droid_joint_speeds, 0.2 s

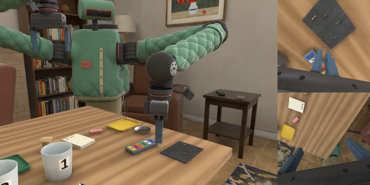R joints 110 34 -85 112 -69 98 -100, 640 -36 304, 0 0 -100, 0 -100 0, 110. L joints 108 49 -118 92 102 -75 -59, 847 354 40, 0 -1 -100, 99 -13 0, 9. Torso joints 504. Camera 1423 307 297, -98 -2 -20, -2 100 0

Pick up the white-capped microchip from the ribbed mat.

[0.00, 0.00, 0.00, 0.00, 0.00, 0.00, 0.00, 0.00, -0.07, -0.03, 0.01, -0.03, -0.01, 0.03, 0.02, 0.91, 0.000]
